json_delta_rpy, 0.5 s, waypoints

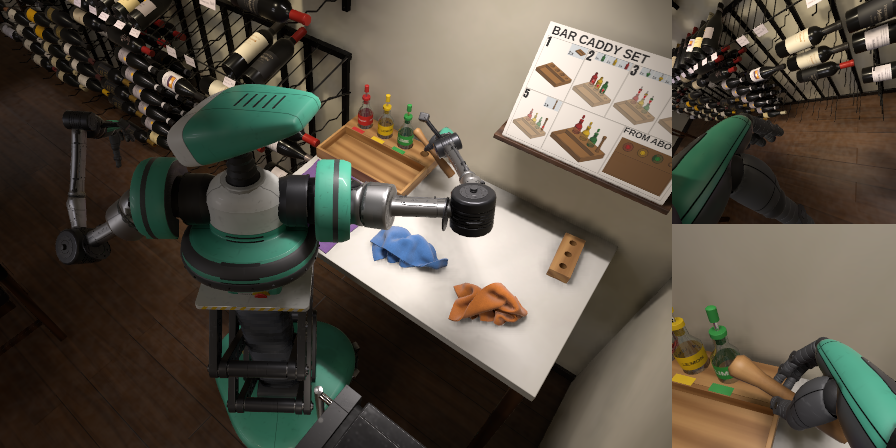R 473 -493 161, 41 37 -83, 74 -66 7, 13, tips 15 35 124, 23 62 125, 6 62 125, -10 42 56, -22 42 51. L 384 456 202, 0 0 -100, -100 0 0, 96, tips 15 12 123, 21 -106 124, 4 -106 125, -13 -107 122, -28 -104 102. Base. Camera -704 -238 1169, 64 3 -77, 3 -100 -1

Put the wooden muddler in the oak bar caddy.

{"right": {"position": {"x": 54.7, "y": 11.7, "z": 30.0}, "rotation": {"roll": 30.7, "pitch": -22.6, "yaw": -9.9}, "grip": 0.00, "thumb": {"thumb_x": 4.2, "thumb_y": 32.6, "thumb_z": -15.5}, "index": {"index_x": -2.2, "index_y": -17.6, "index_z": -6.7}, "middle": {"middle_x": -1.0, "middle_y": -16.6, "middle_z": -7.8}, "ring": {"ring_x": -0.1, "ring_y": 0.1, "ring_z": -0.1}, "little": {"little_x": 0.3, "little_y": 0.0, "little_z": -0.1}}, "left": {"position": {"x": -0.4, "y": 0.6, "z": 0.2}}, "base": {"forward": -0.5, "left": -0.2, "turn_left": 0.0}}
